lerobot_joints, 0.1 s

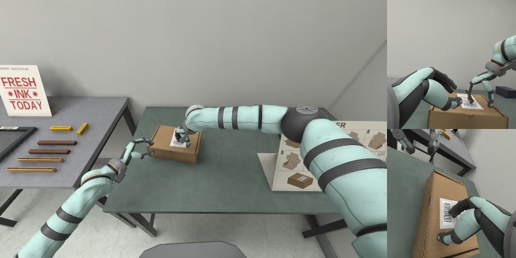R joints 88 30 -88 80 86 -56 51, 540 23 102, -10 -9 -99, 75 64 -13, 48, tips 12 9 104, 17 70 105, 4 69 105. L joints 5 38 -17 119 46 -18 53, 473 147 159, 38 -83 -41, -88 -18 -45, 20, tips 13 -23 104, 18 -56 106, 4 -55 105. Torso joints 267. Base. Head -2 39. Camera 131 -3 598, 71 -3 -71, -4 -100 0
{"right_j1.pos": 88.0, "right_j2.pos": 30.4, "right_j3.pos": -87.8, "right_j4.pos": 80.4, "right_j5.pos": 86.4, "right_j6.pos": -56.2, "right_j7.pos": 51.3, "right_grip.pos": 59, "right_thumb_x.pos": 12.4, "right_thumb_y.pos": 9.1, "right_thumb_z.pos": 104.2, "right_index_x.pos": 17.4, "right_index_y.pos": 69.7, "right_index_z.pos": 105.5, "right_middle_x.pos": 3.7, "right_middle_y.pos": 69.1, "right_middle_z.pos": 105.4, "left_j1.pos": 5.4, "left_j2.pos": 38.1, "left_j3.pos": -16.9, "left_j4.pos": 118.9, "left_j5.pos": 46.0, "left_j6.pos": -18.3, "left_j7.pos": 52.9, "left_grip.pos": 25, "left_thumb_x.pos": 12.7, "left_thumb_y.pos": -22.8, "left_thumb_z.pos": 104.3, "left_index_x.pos": 17.7, "left_index_y.pos": -55.7, "left_index_z.pos": 105.6, "left_middle_x.pos": 3.9, "left_middle_y.pos": -55.1, "left_middle_z.pos": 104.9, "t1.pos": 267.5, "forward.pos": 0.0, "left.pos": 0.0, "turn_left.pos": 0.0, "pan.pos": -2.4, "tilt.pos": 39.0}

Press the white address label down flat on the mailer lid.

{"right_j1.pos": 87.7, "right_j2.pos": 30.0, "right_j3.pos": -88.2, "right_j4.pos": 79.9, "right_j5.pos": 86.5, "right_j6.pos": -55.7, "right_j7.pos": 51.0, "right_grip.pos": 59, "right_thumb_x.pos": 12.5, "right_thumb_y.pos": 9.1, "right_thumb_z.pos": 104.6, "right_index_x.pos": 17.4, "right_index_y.pos": 69.5, "right_index_z.pos": 105.5, "right_middle_x.pos": 3.9, "right_middle_y.pos": 69.5, "right_middle_z.pos": 105.9, "left_j1.pos": 5.6, "left_j2.pos": 38.1, "left_j3.pos": -17.0, "left_j4.pos": 118.6, "left_j5.pos": 46.0, "left_j6.pos": -18.2, "left_j7.pos": 52.8, "left_grip.pos": 25, "left_thumb_x.pos": 12.9, "left_thumb_y.pos": -22.6, "left_thumb_z.pos": 104.2, "left_index_x.pos": 17.7, "left_index_y.pos": -55.6, "left_index_z.pos": 105.6, "left_middle_x.pos": 4.6, "left_middle_y.pos": -55.3, "left_middle_z.pos": 105.7, "t1.pos": 267.4, "forward.pos": -0.1, "left.pos": -0.2, "turn_left.pos": 0.0, "pan.pos": -2.4, "tilt.pos": 39.0}
